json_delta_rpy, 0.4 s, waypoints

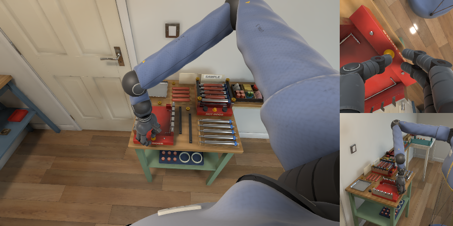R 548 -66 74, 1 -3 -100, -49 87 -4, 18, tips 0 -20 175, 15 20 178, -15 20 178. Base. Head -19 51. Camera 126 -30 784, 60 -20 -78, -33 -94 0

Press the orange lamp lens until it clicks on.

{"arm": {"position": {"x": -0.7, "y": 1.6, "z": 5.5}, "rotation": {"roll": 1.5, "pitch": 0.8, "yaw": 0.1}, "grip": 0.14, "thumb": {"thumb_x": 0.0, "thumb_y": -4.5, "thumb_z": 3.8}, "index": {"index_x": 0.0, "index_y": 0.4, "index_z": 0.1}, "middle": {"middle_x": 0.0, "middle_y": -0.4, "middle_z": -0.1}}, "base": {"forward": 0.0, "left": 0.1, "turn_left": 0.0}}
